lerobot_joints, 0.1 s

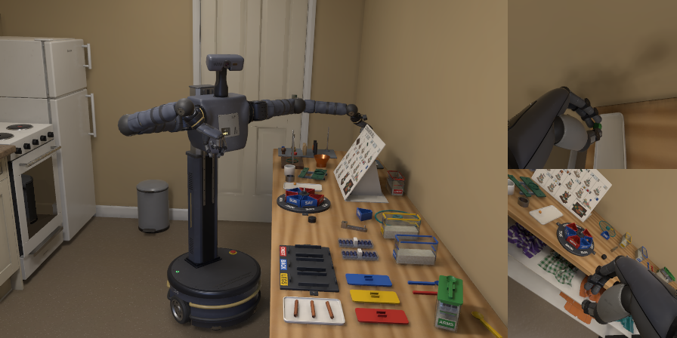R joints 104 79 -83 102 116 -74 -26, 480 -340 233, 2 6 -100, 62 78 6, 15, tips 15 32 124, 23 62 126, 7 62 125, -10 40 66, -22 39 59. L joints 96 99 -98 58 64 -57 44, 303 877 84, 1 4 -100, -23 -97 -4, 6, tips 15 -37 124, 24 -57 126, 7 -57 125, -10 -41 59, -22 -40 53. Torso joints 653. Base. Camera 1991 -1411 744, -73 62 -29, 64 77 3
{"right_j1.pos": 104.0, "right_j2.pos": 79.0, "right_j3.pos": -83.1, "right_j4.pos": 102.1, "right_j5.pos": 116.0, "right_j6.pos": -73.7, "right_j7.pos": -26.1, "right_grip.pos": 16, "right_thumb_x.pos": 14.6, "right_thumb_y.pos": 31.9, "right_thumb_z.pos": 124.4, "right_index_x.pos": 23.5, "right_index_y.pos": 61.8, "right_index_z.pos": 125.9, "right_middle_x.pos": 6.6, "right_middle_y.pos": 61.8, "right_middle_z.pos": 125.2, "right_ring_x.pos": -10.0, "right_ring_y.pos": 39.9, "right_ring_z.pos": 65.7, "right_little_x.pos": -21.7, "right_little_y.pos": 38.9, "right_little_z.pos": 59.4, "left_j1.pos": 96.2, "left_j2.pos": 98.6, "left_j3.pos": -98.2, "left_j4.pos": 57.9, "left_j5.pos": 64.0, "left_j6.pos": -57.1, "left_j7.pos": 44.0, "left_grip.pos": 6, "left_thumb_x.pos": 14.6, "left_thumb_y.pos": -36.9, "left_thumb_z.pos": 124.3, "left_index_x.pos": 24.1, "left_index_y.pos": -57.4, "left_index_z.pos": 125.7, "left_middle_x.pos": 6.7, "left_middle_y.pos": -57.4, "left_middle_z.pos": 125.4, "left_ring_x.pos": -9.8, "left_ring_y.pos": -40.9, "left_ring_z.pos": 58.6, "left_little_x.pos": -21.5, "left_little_y.pos": -40.2, "left_little_z.pos": 53.1, "t1.pos": 652.6, "forward.pos": 0.0, "left.pos": 0.0, "turn_left.pos": 0.0}

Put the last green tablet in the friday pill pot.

{"right_j1.pos": 104.2, "right_j2.pos": 78.9, "right_j3.pos": -83.0, "right_j4.pos": 101.9, "right_j5.pos": 116.0, "right_j6.pos": -73.9, "right_j7.pos": -26.0, "right_grip.pos": 16, "right_thumb_x.pos": 14.6, "right_thumb_y.pos": 31.8, "right_thumb_z.pos": 124.4, "right_index_x.pos": 23.4, "right_index_y.pos": 61.8, "right_index_z.pos": 125.9, "right_middle_x.pos": 6.6, "right_middle_y.pos": 61.9, "right_middle_z.pos": 125.1, "right_ring_x.pos": -10.0, "right_ring_y.pos": 40.0, "right_ring_z.pos": 65.9, "right_little_x.pos": -21.5, "right_little_y.pos": 38.9, "right_little_z.pos": 59.4, "left_j1.pos": 98.5, "left_j2.pos": 106.0, "left_j3.pos": -96.5, "left_j4.pos": 76.6, "left_j5.pos": 57.5, "left_j6.pos": -64.3, "left_j7.pos": 51.2, "left_grip.pos": 0, "left_thumb_x.pos": 16.6, "left_thumb_y.pos": -44.9, "left_thumb_z.pos": 122.2, "left_index_x.pos": 23.0, "left_index_y.pos": -52.8, "left_index_z.pos": 124.2, "left_middle_x.pos": 5.7, "left_middle_y.pos": -54.6, "left_middle_z.pos": 123.1, "left_ring_x.pos": -9.8, "left_ring_y.pos": -41.7, "left_ring_z.pos": 57.7, "left_little_x.pos": -21.2, "left_little_y.pos": -40.2, "left_little_z.pos": 53.0, "t1.pos": 650.9, "forward.pos": 0.0, "left.pos": 0.0, "turn_left.pos": 0.0}
